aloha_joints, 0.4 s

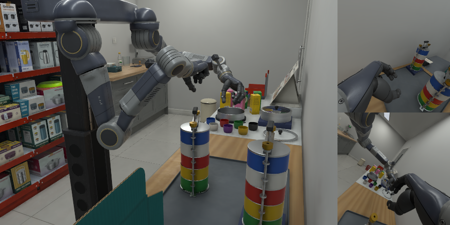R joints -13 20 4 116 -114 94 138, 363 51 387, 6 57 -82, 8 81 57, 27, tips 15 26 124, 24 67 125, 6 68 125, -10 40 66, -21 39 59. L joints 89 68 -100 94 122 -48 -15, 451 249 286, -9 -71 -70, -97 21 -9, 32, tips 15 -23 124, 23 -70 125, 6 -70 125, -10 -41 66, -21 -39 59. Torso joints 780. Base. Camera 660 -882 575, -38 88 -29, 92 39 -2
[1.547, 1.194, -1.737, 1.642, 2.133, -0.829, -0.263, 0.33, 0.015, -0.023, 0.124, 0.023, -0.070, 0.125, 0.006, -0.070, 0.125, -0.010, -0.041, 0.066, -0.021, -0.039, 0.059, -0.234, 0.352, 0.072, 2.023, -1.996, 1.633, 2.401, 0.28, 0.015, 0.026, 0.124, 0.024, 0.067, 0.125, 0.006, 0.068, 0.125, -0.010, 0.040, 0.066, -0.021, 0.039, 0.059, 0.780, 0.000, 0.000, 0.000]

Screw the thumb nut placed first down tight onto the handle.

[1.546, 1.194, -1.738, 1.642, 2.132, -0.828, -0.263, 0.34, 0.015, -0.024, 0.124, 0.023, -0.070, 0.125, 0.006, -0.070, 0.125, -0.010, -0.041, 0.066, -0.021, -0.039, 0.059, -0.007, 0.359, -0.192, 2.021, -1.946, 1.562, 2.432, 0.28, 0.016, 0.026, 0.124, 0.024, 0.067, 0.125, 0.006, 0.068, 0.125, -0.010, 0.040, 0.066, -0.021, 0.039, 0.059, 0.781, 0.000, 0.000, 0.000]
